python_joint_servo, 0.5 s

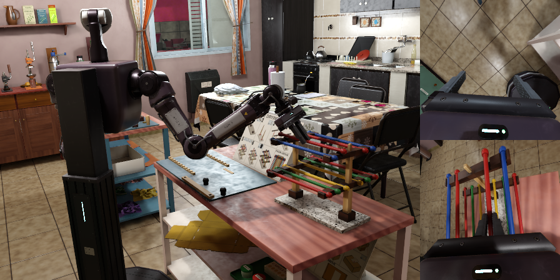R joints -9 32 70 98 22 -94 43, 147 -799 302, -8 -58 -81, -77 55 -32, 11. L joints -2 -2 39 104 -5 -92 -34, 386 462 66, 13 9 -99, 0 -100 -9, 110. Torso joints 742. Base. Camera -1305 -993 725, 89 35 -27, 35 -93 -5
right.servo_j([-0.158, 0.567, 1.230, 1.704, 0.381, -1.640, 0.743])
right.gripper.move(0.011)
left.servo_j([-0.027, -0.044, 0.679, 1.813, -0.081, -1.612, -0.601])
left.gripper.move(0.110)
torso.move(0.742)
base.move(0.000, 0.000, 0.000)

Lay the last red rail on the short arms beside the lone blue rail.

right.servo_j([-0.158, 0.534, 1.218, 1.694, 0.387, -1.596, 0.748])
right.gripper.move(0.000)
